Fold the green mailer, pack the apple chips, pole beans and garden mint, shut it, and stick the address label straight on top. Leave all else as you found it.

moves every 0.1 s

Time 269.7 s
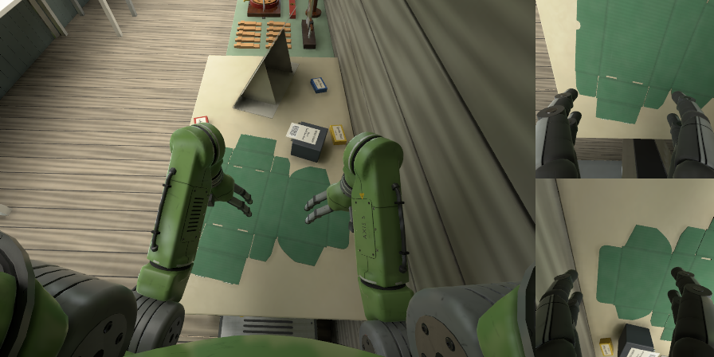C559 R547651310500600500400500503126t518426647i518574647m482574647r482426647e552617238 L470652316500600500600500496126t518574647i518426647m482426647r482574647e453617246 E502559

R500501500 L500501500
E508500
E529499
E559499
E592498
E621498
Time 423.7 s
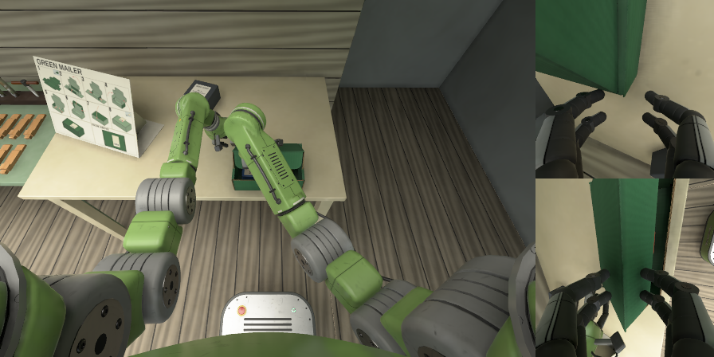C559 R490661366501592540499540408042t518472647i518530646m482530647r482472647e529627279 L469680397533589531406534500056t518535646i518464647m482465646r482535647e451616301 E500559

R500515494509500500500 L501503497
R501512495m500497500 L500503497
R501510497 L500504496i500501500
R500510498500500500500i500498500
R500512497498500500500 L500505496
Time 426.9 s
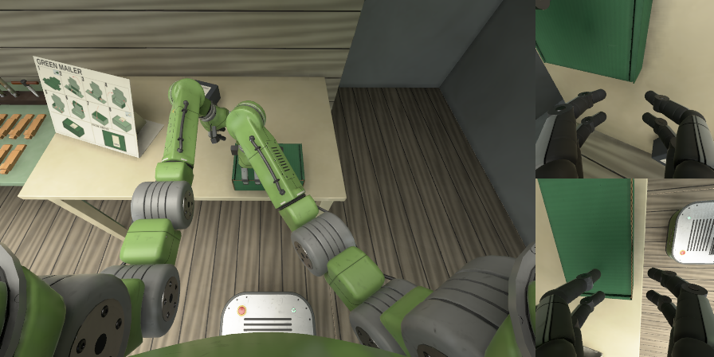C559 R489666355500599514499514401065t519459646i518540646m482540646r482461647e528622281 L469667395533589531406534501054t518535646i518466647m482465646r482535647e451614298 E500559

hold
L500501500
hold
B506504498
B516510495
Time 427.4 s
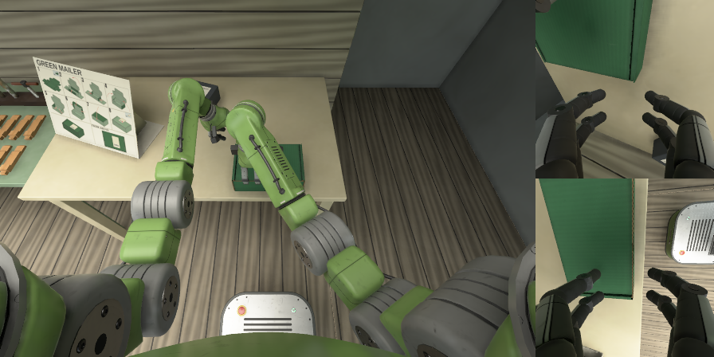C559 R489666355500599514499514401065t519459646i518540646m482540646r482460647e528622282 L469666395533589531406534501054t518535646i518465647m482465646r482535647e450614298 E500559

B528518491
B538524488
B545528486
B548530485
B547529485
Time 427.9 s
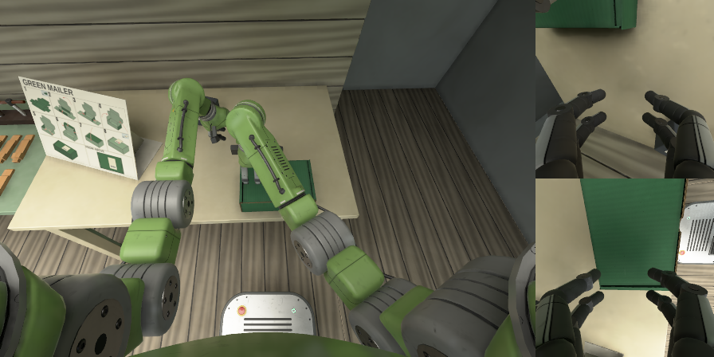C559 R490667355500599514499514401065t519459646i518540646m482540646r482460647e530622279 L470667394533589531406534501054t518535646i518465647m482465646r482535647e453614295 E500559

B543527486
B537523488
B528518491
B517511495
L502499497
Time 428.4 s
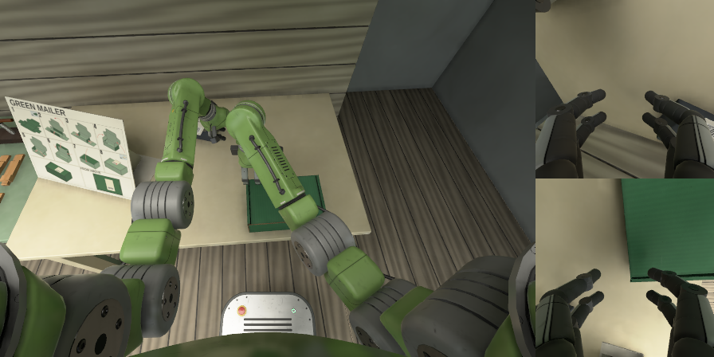C560 R490667354500599514499514401065t519459646i518540646m482540646r482460647e530622279 L470668393533589530406534500054t518535646i518465647m482465646r482535647e452614295 E500559

hold
hold
hold
hold
hold
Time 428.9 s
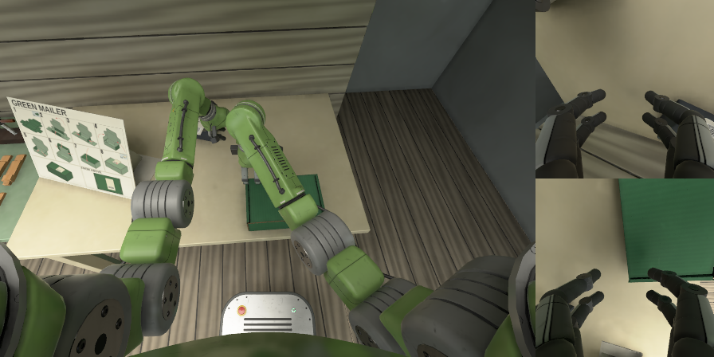C559 R489666355500599514499514401065t519459646i518540646m482540646r482460647e528622281 L469667395533589531406534501054t518535646i518465647m482465646r482535647e451614298 E500559

hold
hold
hold
hold
L485502500504491491500t500499500i500502500m500502500r500498500
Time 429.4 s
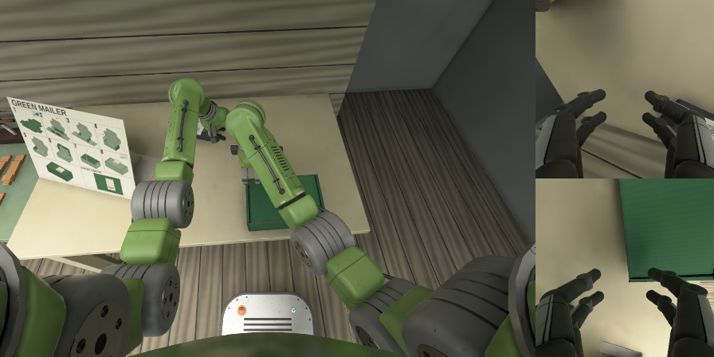C559 R489666355500599514499514401065t519459646i518540646m482540646r482460647e528622282 L469667395533589532406535500054t518535646i518465647m482465646r482535647e451614298 E500559

L469504500508482483500t500493500i500508500m500507500r500493500
L461505499510478479500t500488500i500513500m500512500r500488500
L462503499510478479500t500489500i500506499m500511500r500489500
L463504499510478479500t500495500i500506499m500505500r500494500
L464505500510477478500i500504499m500502500r500497499
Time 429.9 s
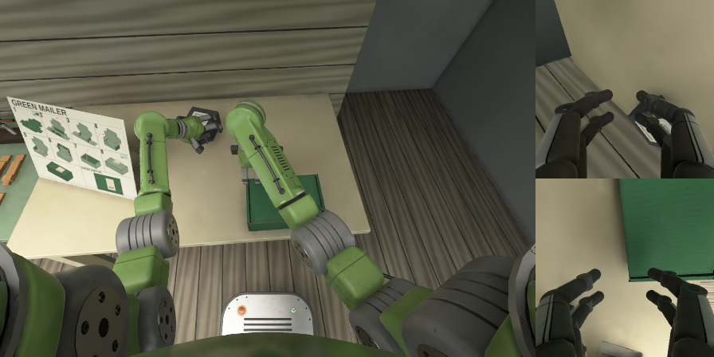C559 R490666355500599514499514401065t519459646i518540646m482540646r482460647e528622282 L450668396544566561431568476032t518523646i518476646m482476647r482523647e442624285 E500559

L464505500510477478500t500493498i500513497m500510497r500489497
L464505500511478479500t500498499i500502499m500503499r500497499
L464505500511478479500t500492498i500509497m500511497r500489497
L464505500510477479500t500503502i500495502m500496502r500505502
L464505500510477479500t500503502
